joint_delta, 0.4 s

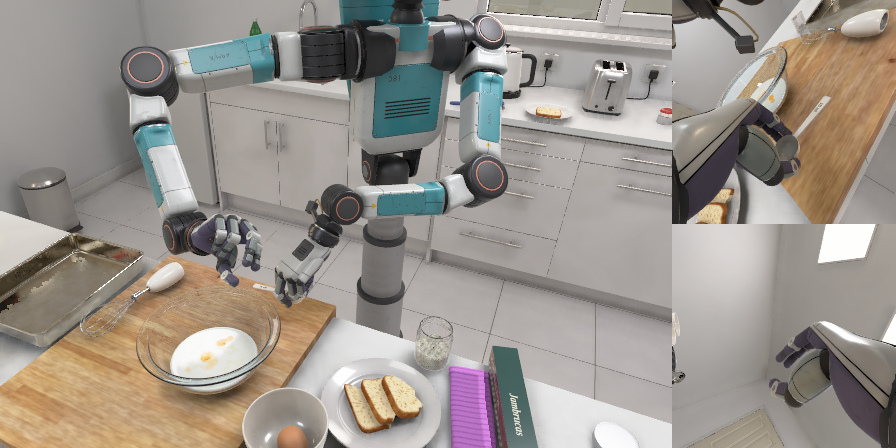R joints 100 98 -147 103 65 65 -38, 416 -461 1187, 99 -8 -13, 16 66 73, 26, tips 15 27 122, 24 68 123, 7 68 123, -9 31 78, -18 32 71. L joints 43 -13 -89 83 28 -59 25, 261 -339 981, -2 -2 -100, -31 95 -2, 30, tips 15 -22 122, 23 -68 123, 7 -66 123, -8 -30 70, -17 -31 63. Torso joints 610. Camera 1046 -550 1651, -80 31 -52, 35 94 1

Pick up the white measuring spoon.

R497503497519505498481501t500500500i500500500m500500500r500500500l500501500 L513626554615521554596485t501494498i500504499m500503500r500500497l501500499
